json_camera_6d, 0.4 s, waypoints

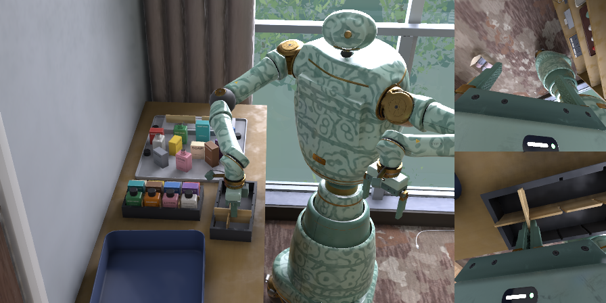R 23 201 1970, 0 82 58, 10 -57 81, 3. L 458 156 1765, 0 82 57, -65 -43 62, 110. Base. Camera 1352, 0 -82 -57
{"right": {"position": [0.023, 0.201, 1.970], "rotation": [-0.995, -0.059, 0.086, 0.104, -0.572, 0.813], "gripper": 0.003}, "left": {"position": [0.458, 0.156, 1.765], "rotation": [-0.758, 0.373, -0.535, -0.653, -0.432, 0.623], "gripper": 0.110}, "base": [0.000, 0.000, 0.000]}

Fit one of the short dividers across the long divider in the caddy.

{"right": {"position": [0.023, 0.214, 1.979], "rotation": [-0.995, -0.060, 0.085, 0.104, -0.571, 0.815], "gripper": 0.000}, "left": {"position": [0.458, 0.156, 1.764], "rotation": [-0.758, 0.373, -0.535, -0.653, -0.432, 0.623], "gripper": 0.110}, "base": [0.000, 0.000, 0.000]}
